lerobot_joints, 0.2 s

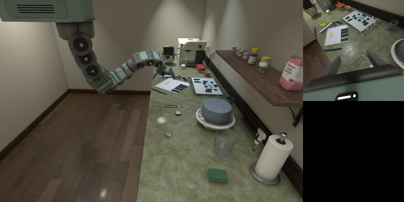R joints -32 9 -28 31 -36 -34 134, 541 472 1226, 35 62 -70, 87 -49 0, 90. Torso joints 592. Base. Camera 510 -785 1727, -7 86 -50, 100 8 0
{"j1.pos": -32.0, "j2.pos": 8.7, "j3.pos": -28.4, "j4.pos": 30.9, "j5.pos": -35.8, "j6.pos": -34.3, "j7.pos": 134.0, "grip.pos": 82, "t1.pos": 592.5, "forward.pos": 0.0, "left.pos": 0.0, "turn_left.pos": 0.0}

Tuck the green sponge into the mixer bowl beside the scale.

{"j1.pos": -26.9, "j2.pos": 8.6, "j3.pos": -28.1, "j4.pos": 30.7, "j5.pos": -35.3, "j6.pos": -34.0, "j7.pos": 134.6, "grip.pos": 82, "t1.pos": 592.5, "forward.pos": 0.0, "left.pos": 0.2, "turn_left.pos": 0.0}
